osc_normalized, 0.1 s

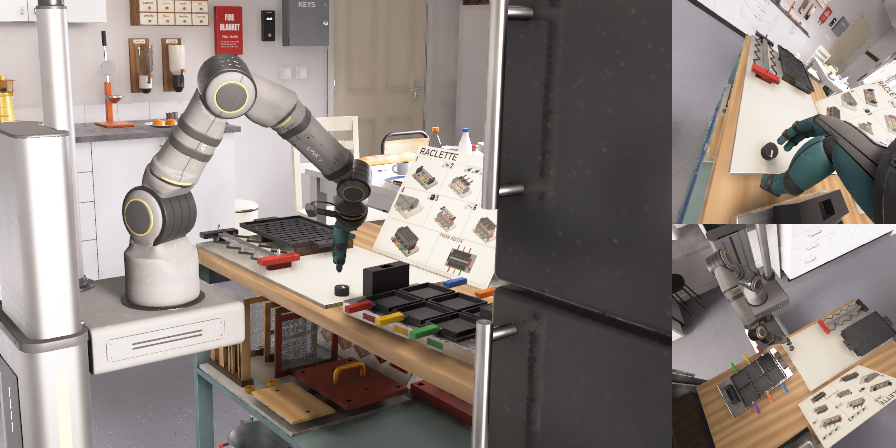R 433 -15 954, -7 5 -100, 57 82 0, 45, tips 12 11 104, 20 68 105, 6 68 105. Base. Camera -505 -1401 1409, 54 81 -22, 83 -56 0

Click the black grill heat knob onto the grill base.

[0.039, 0.049, -0.059, -0.015, -0.017, -0.051, -0.11, 0.000, 0.000, 0.000, 0.000, 0.000, 0.000, 0.000, 0.000, 0.000, 0.000, 0.000, 0.000]
